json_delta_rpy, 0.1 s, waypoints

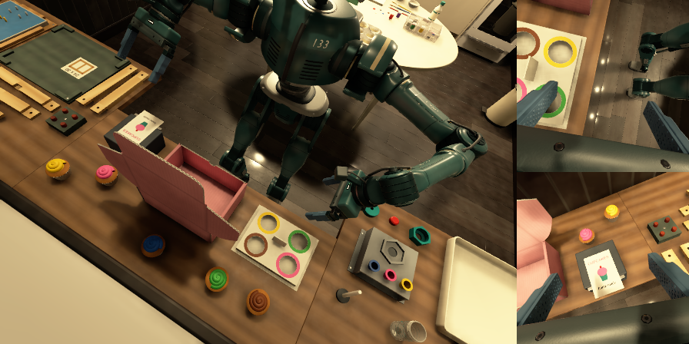R 441 -298 249, 71 -12 -69, -18 -98 -1, 110. L 438 267 127, -1 -50 -87, -100 1 1, 110. Base. Camera 814 183 715, -51 -13 -85, -49 86 16

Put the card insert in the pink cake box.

{"right": {"position": {"x": -0.2, "y": 1.0, "z": 0.2}, "rotation": {"roll": -0.1, "pitch": 0.4, "yaw": 0.8}}, "base": {"forward": 9.9, "left": -2.3, "turn_left": -0.1}}
